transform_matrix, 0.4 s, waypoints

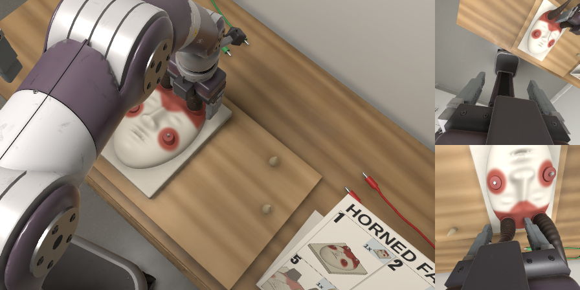R 532 -188 103, -1 1 -100, 24 97 0, 72. L 348 39 364, 0 0 -100, 0 -100 0, 94. Base. Camera 194 -343 857, 34 10 -94, 42 -91 6
right matrix: -0.971 0.237 -0.007 0.532 0.237 0.971 0.006 -0.188 0.008 0.004 -1.000 0.103; gripper: 0.072
left matrix: 1.000 0.000 -0.002 0.348 0.000 -1.000 0.001 0.039 -0.002 -0.001 -1.000 0.364; gripper: 0.094
base: 0.000 0.000 0.000

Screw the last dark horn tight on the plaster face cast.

right matrix: -0.980 0.198 -0.004 0.532 0.198 0.980 0.005 -0.187 0.005 0.004 -1.000 0.103
left matrix: 1.000 0.000 -0.001 0.348 0.000 -1.000 0.001 0.039 -0.001 -0.001 -1.000 0.364
